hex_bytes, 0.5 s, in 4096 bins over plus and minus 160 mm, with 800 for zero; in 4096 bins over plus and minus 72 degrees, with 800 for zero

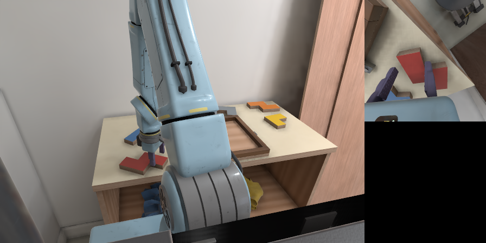R -93 456 550, 0 100 0, -35 0 -94, 60. Base. Camera 486, 0 49 87, 100 0 0

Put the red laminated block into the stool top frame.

7FF7FA8698008008002BA800800800
